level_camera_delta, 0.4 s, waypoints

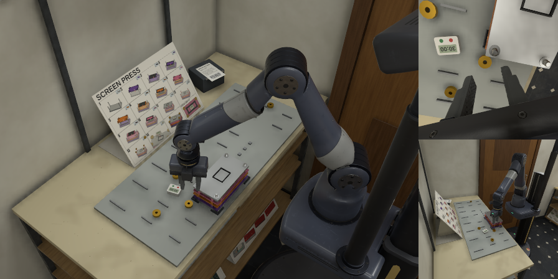R -65 1039 833, 1 100 0, 99 -1 -12, 39. Base. Camera 1153, 0 71 71, 100 1 0

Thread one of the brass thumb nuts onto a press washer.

R491558494499511501500 B500500500
